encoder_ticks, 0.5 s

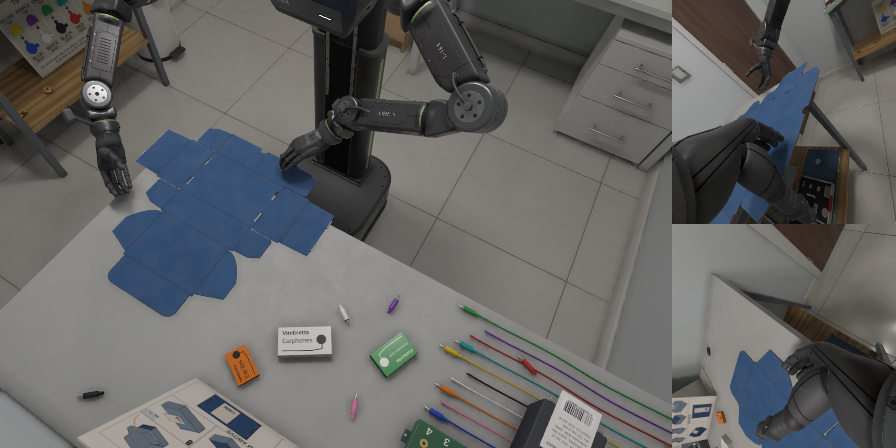R joints 61 48 -87 72 136 -22 76, 638 -192 879, 38 93 -2, 42 -19 -89, 70, tips 12 -2 104, 18 80 105, 3 81 106, -10 81 102, -23 80 90. L joints 68 59 -123 135 -11 -42 78, 329 108 815, 12 -12 -99, -70 70 -17, 81, tips 13 11 103, 17 -88 105, 3 -89 105, -11 -90 102, -23 -88 86. Torso joints 736. Base. Camera 919 529 1740, -44 -23 -86, -51 86 3
2740,2598,1060,2863,3599,1796,2913,70,12,-2,104,18,80,105,3,81,106,-10,81,102,-23,80,90,2818,2721,650,3581,1927,1573,2937,81,13,11,103,17,-88,105,3,-89,105,-11,-90,102,-23,-88,86,736,0,0,2048

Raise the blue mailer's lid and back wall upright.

2676,2557,1128,2816,3663,1831,2916,70,12,-2,105,18,80,105,3,81,105,-10,81,102,-23,82,89,2817,2720,650,3581,1928,1573,2938,81,13,10,104,17,-89,105,3,-89,105,-11,-90,102,-23,-88,86,736,0,0,2048
